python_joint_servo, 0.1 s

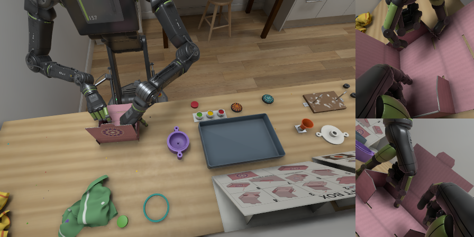R joints 16 33 -54 115 -22 -41 58, 466 -42 31, 53 23 -81, 74 33 58, 36, tips 15 12 112, 15 82 113, 6 44 74, -10 40 66, -21 39 59. L joints 47 27 -55 87 62 -65 -35, 515 64 16, 14 9 -99, -25 97 5, 66, tips 15 9 124, 15 -102 125, 6 -43 74, -10 -40 66, -21 -39 60. Torso joints 369. Base. Camera 920 207 749, -51 7 -86, 14 99 0
right.servo_j([0.275, 0.575, -0.936, 2.004, -0.393, -0.715, 1.016])
right.gripper.move(0.036)
right.move_thumb(0.015, 0.012, 0.112)
right.move_index(0.015, 0.082, 0.113)
right.move_middle(0.006, 0.044, 0.074)
right.move_ring(-0.010, 0.040, 0.066)
right.move_little(-0.021, 0.039, 0.059)
left.servo_j([0.820, 0.468, -0.954, 1.519, 1.090, -1.128, -0.619])
left.gripper.move(0.066)
left.move_thumb(0.015, 0.009, 0.124)
left.move_index(0.015, -0.102, 0.125)
left.move_middle(0.006, -0.043, 0.074)
left.move_ring(-0.010, -0.040, 0.066)
left.move_little(-0.021, -0.039, 0.060)
torso.move(0.369)
base.move(0.000, 0.000, 0.000)

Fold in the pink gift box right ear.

right.servo_j([0.255, 0.460, -0.896, 1.951, -0.497, -0.815, 1.031])
right.move_thumb(0.016, 0.012, 0.112)
right.move_middle(0.006, 0.044, 0.075)
right.move_little(-0.021, 0.039, 0.060)
left.servo_j([0.825, 0.453, -0.975, 1.497, 1.068, -1.145, -0.608])
left.gripper.move(0.067)
left.move_thumb(0.015, 0.008, 0.124)
left.move_index(0.017, -0.102, 0.125)
